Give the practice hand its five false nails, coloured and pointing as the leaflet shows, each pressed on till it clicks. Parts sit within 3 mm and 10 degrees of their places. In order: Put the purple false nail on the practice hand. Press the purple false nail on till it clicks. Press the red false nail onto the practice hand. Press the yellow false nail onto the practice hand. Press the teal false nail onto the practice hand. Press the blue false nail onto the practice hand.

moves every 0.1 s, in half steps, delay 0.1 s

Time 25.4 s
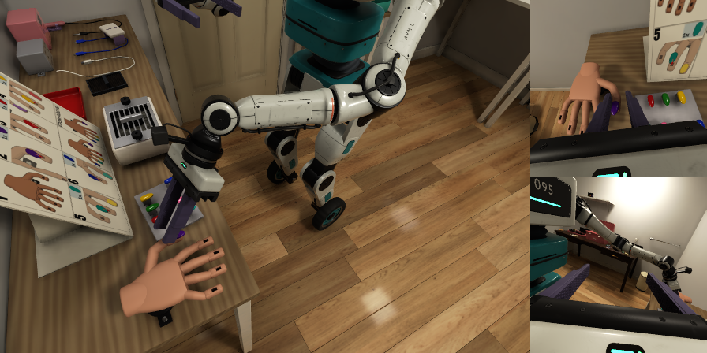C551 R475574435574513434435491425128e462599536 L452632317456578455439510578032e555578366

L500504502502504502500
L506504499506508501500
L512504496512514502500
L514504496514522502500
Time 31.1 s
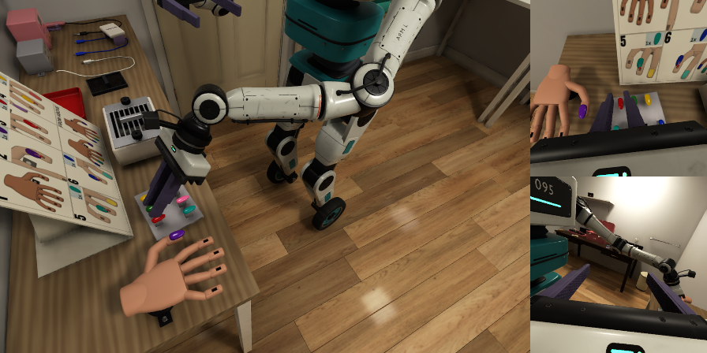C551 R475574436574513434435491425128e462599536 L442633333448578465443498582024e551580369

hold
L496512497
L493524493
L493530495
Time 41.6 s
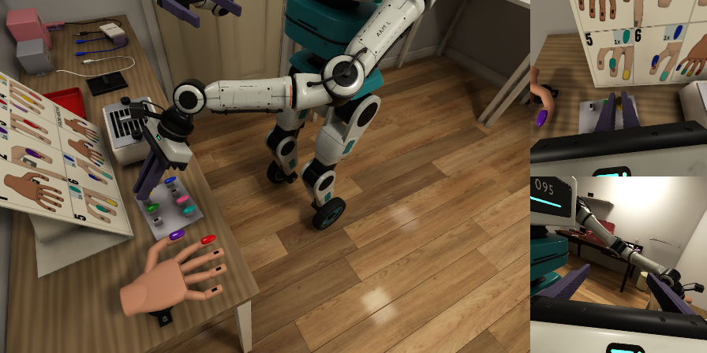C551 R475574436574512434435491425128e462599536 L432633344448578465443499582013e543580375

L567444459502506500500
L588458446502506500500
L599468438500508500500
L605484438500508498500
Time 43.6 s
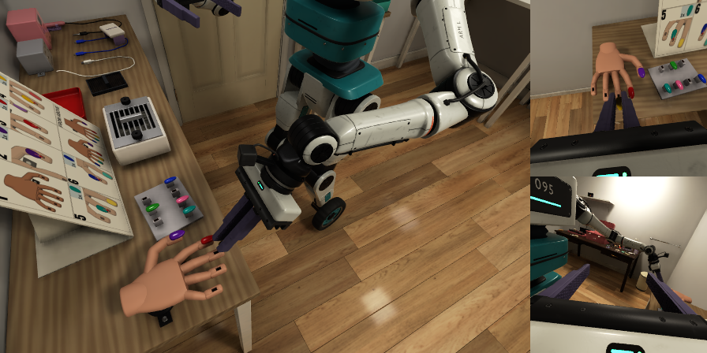C551 R475574435574513434435491425128e462599536 L480628309443578473455498589013e587575356

L485512490
L493512495
L498514500
L500516500
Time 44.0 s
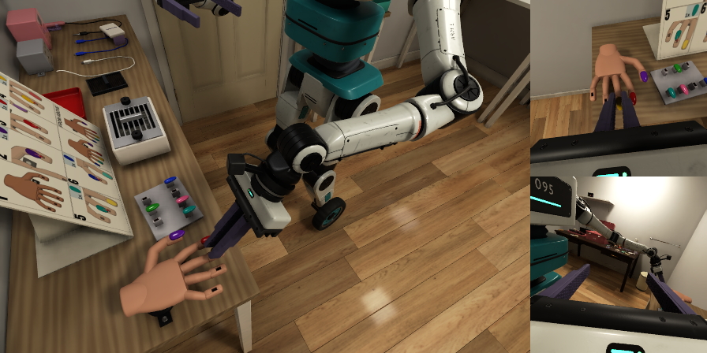C551 R475574436574513434435491425128e462599536 L477631308443577473455498589013e584576357

L500518500
L500526500
L500534500
L498528500
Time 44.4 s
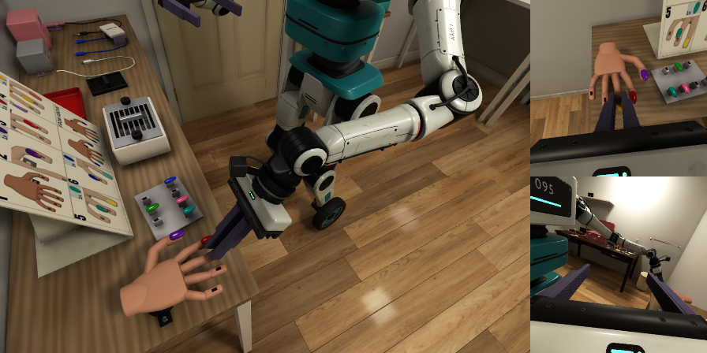C551 R475574436574513434435491425128e462599536 L478632308442577472455498589013e585577357

L498526500
L498514500
L498504500
L498500500
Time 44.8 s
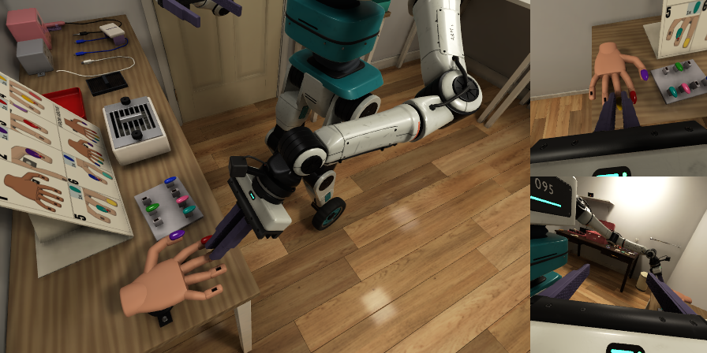C551 R475574436574512434435491425128e462599536 L478632308443577472455499589013e585576357

hold
hold
L498500500500500500510
hold
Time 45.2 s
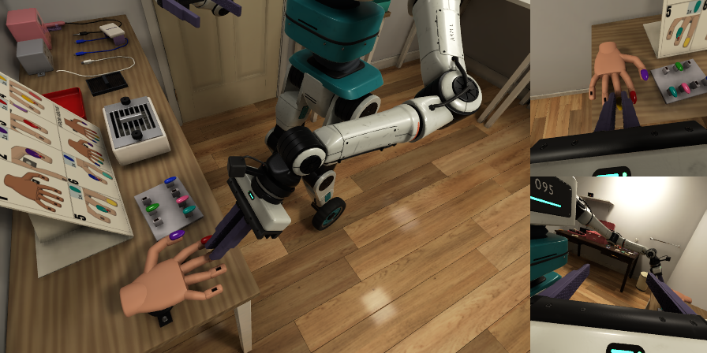C551 R475574436574512434435491425128e462599536 L478632308443578472455499589013e584576357

hold
hold
hold
hold
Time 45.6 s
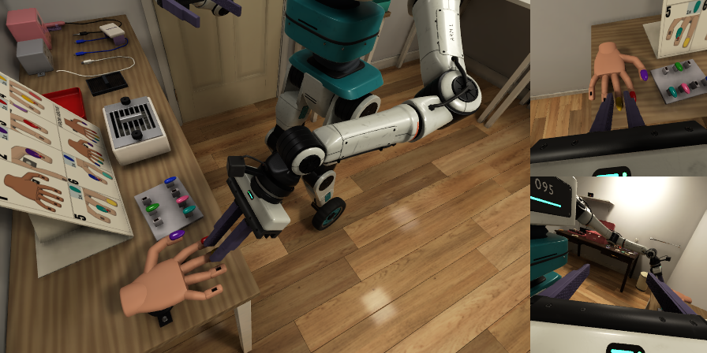C551 R475574436574513434435491425128e462599536 L477632308443578473455499589023e584576357

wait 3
L500492500
L500484502
L493476511
L485472524502498500500
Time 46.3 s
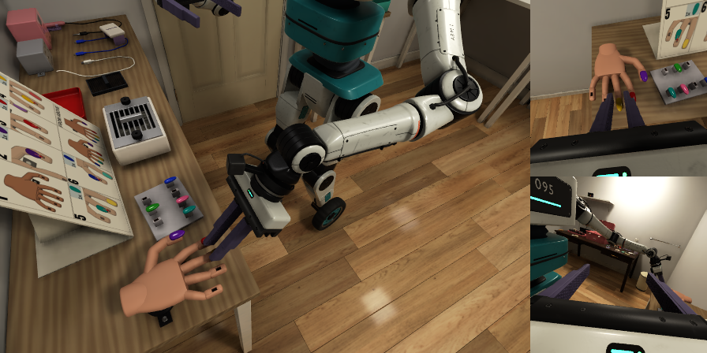C551 R475574435574513434435491425128e462599536 L477630308443578472455499589023e585575357

L470472546502494498500
L456478566501490496500
L450500577501490496500
L450526579502490498500
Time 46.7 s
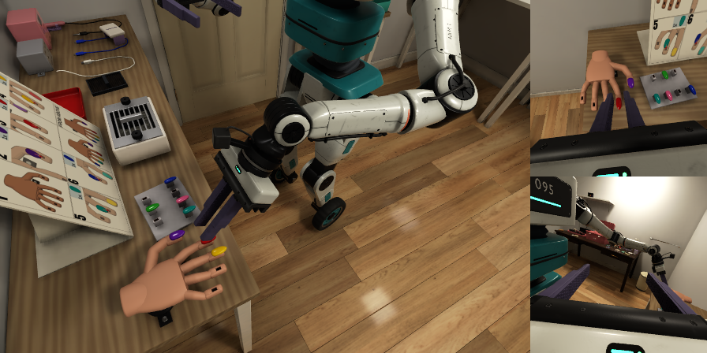C551 R475574436574513434435491425128e462599536 L470624320446579470450498587023e578576357

L450538577502488498500
L453538573502490498500
L465530555502494498500
L480520533500496500500
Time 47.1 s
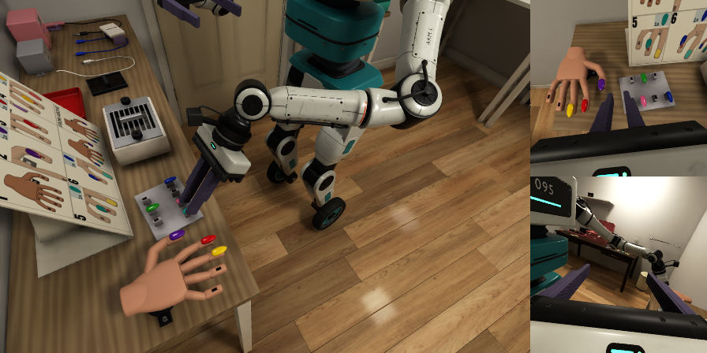C551 R475574436574513434435491425128e462599536 L460632336450580468444498583023e568582363

L492508515500498500500
hold
hold
L500500500
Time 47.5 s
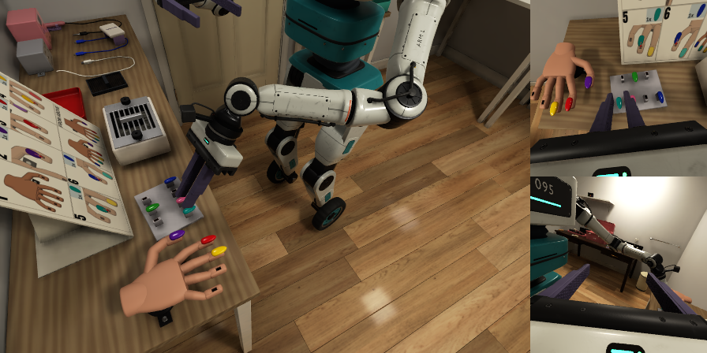C551 R475574435574513434435491425128e462599536 L458634339451580467443498582023e566583364

L500502498
L496512497
L493524493
L493530493
L495530495
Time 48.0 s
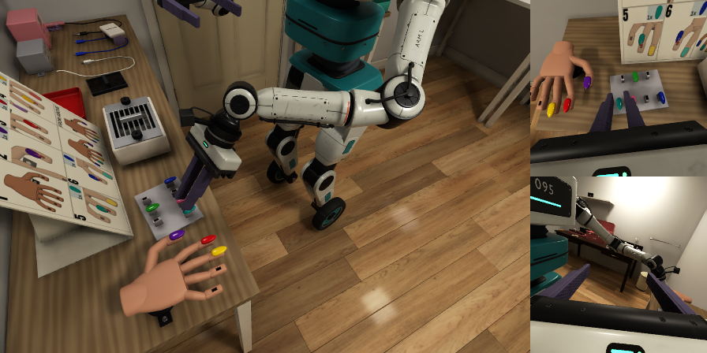C551 R475574435574513434435491425128e462599536 L457637338451581467443498582023e565584365

L497524496
L500516500
hold
hold
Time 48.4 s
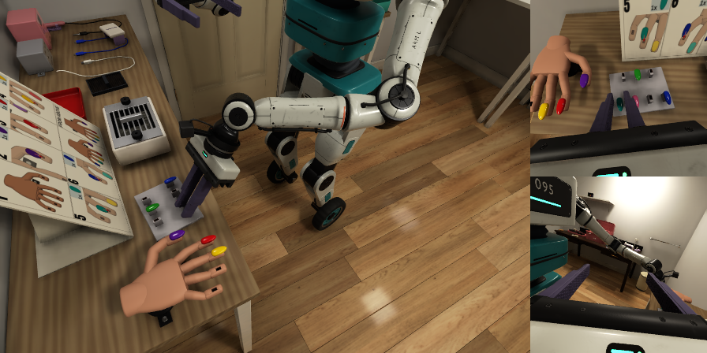C551 R475574435574513434435491425128e462599536 L457642337451581467443498582023e565585366

L500500500
hold
L500500500500500500477
hold
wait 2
